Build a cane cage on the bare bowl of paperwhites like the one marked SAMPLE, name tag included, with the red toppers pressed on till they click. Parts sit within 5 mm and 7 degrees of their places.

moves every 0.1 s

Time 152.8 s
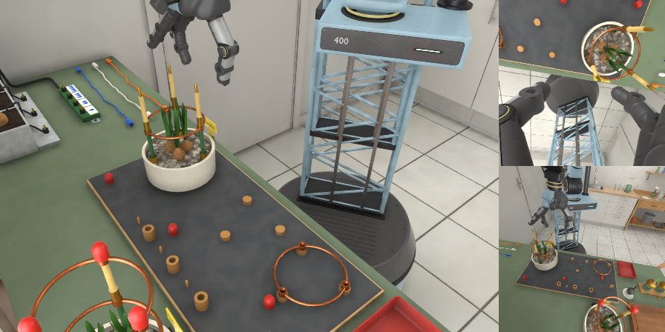C538 R481591442498600504429496570090t500441676i530623659m500555678r470625657e560451487

R530523459499503499500t500487500m500512500e503507480
R529526460499504500500t500487500m500512500
R528528462499504500500t500488500m500512500
R528528462499504499500t500487500m500512500
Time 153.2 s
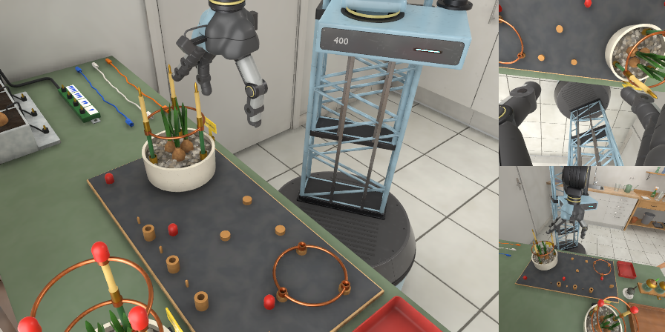C538 R493602426498600504433496574118t500427676i530623659m500569678r470625657e562455477

R527529462499504499500t500487500m500512500
R527529462499503499500t500487500m500512500
R528529462498503500500t500487499m500511499
R528529462498504500500t500490500m500511500
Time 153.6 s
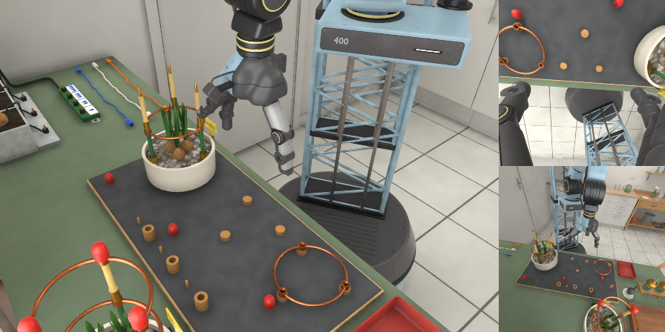C538 R505615410499600503437497578148t500412676i530623659m500584678r470625657e565461463

R528529462499504500500m500508500
R527529462499503500500t500497500
R528529462499503500500
R527529463498503499500
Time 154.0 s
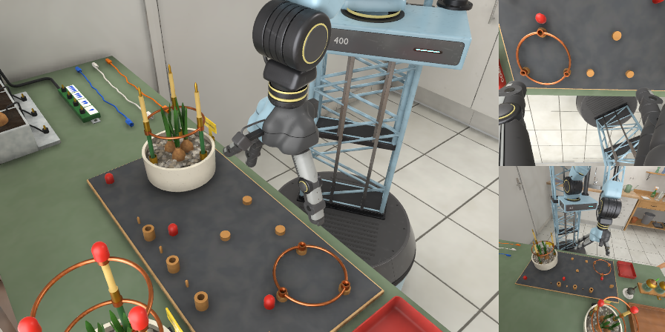C538 R517627394500600503441497581152t500408676i530623659m500591678r470625657e569470450

R526528464498503499500
R524528467499503500500
R522529471499503500500
R517530477
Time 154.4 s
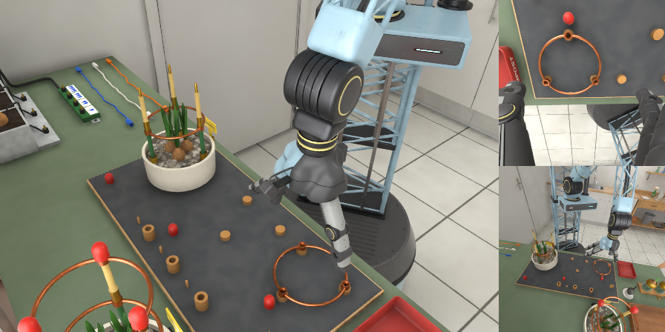C538 R527639380500600502445498583152t500407676i530623659m500590678r470625657e573481438

R511530484499501500500
R507529491499501500500
R503527496499502500500
R500523499
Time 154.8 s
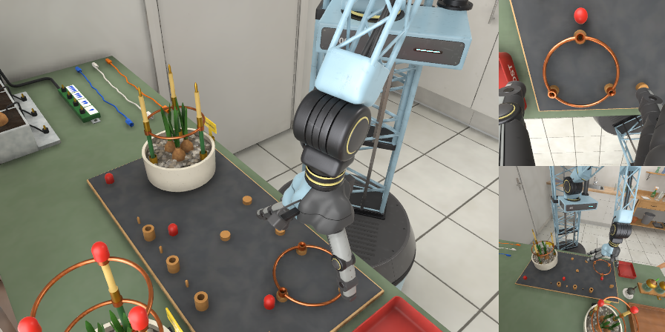C538 R530652377500600502447499585152t500407676i530623659m500590678r470625657e573489430

R500519500
R501513500
R500506500
R499501500
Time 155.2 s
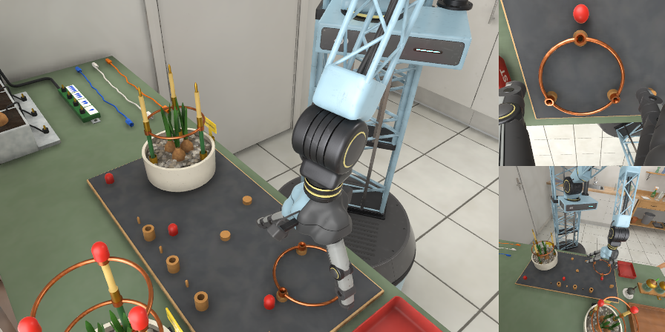C538 R530656377500600501447499585152t500407676i530623659m500590678r470625657e572493428

hold
hold
R500506501499501500500t500503500i500502498m500497500
R499513501t500505502i500501499m500492503r500499501
R499516501t500520507i500499501m500467508r500494505
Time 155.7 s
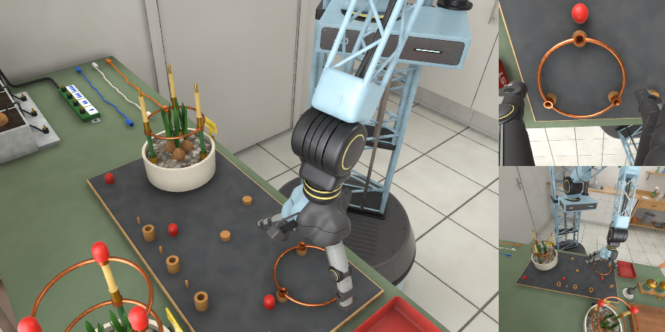C538 R530659377500600501448500585152t500410676i530622659m500587679r470625657e571494427

R500514500500500499500t500501499i500502498m500500499r500500501
R501509500t500510503i500501499m500485503r500498501
R500506500t500523505i500498501m500464503r500494505
R500504500t500531505i500494505m500452502r500492506
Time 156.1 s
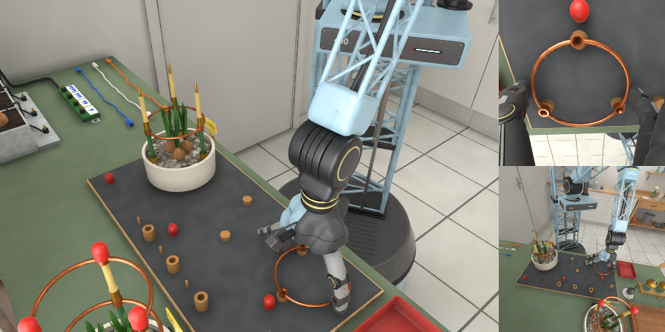C538 R530663377501600501448500585135t500417679i530620661m500576682r470621660e569497425

Rt500523504i500492506m500465502r500492506
Rt500516503i500493505m500476503r500492506
Rt500511502i500494504m500485502r500492505
Rt500508502m500489502r500492505
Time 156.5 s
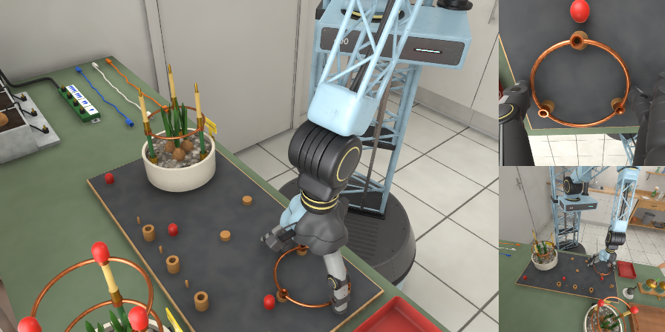C538 R530663377501600500448501585134t500417679i530607671m500575682r470611667e569497425

R500501501t500511502m500486502r500492505
R500500501t500514502i500503498m500481502r500492505
Rr500492505
R500500500m500480502r500491504
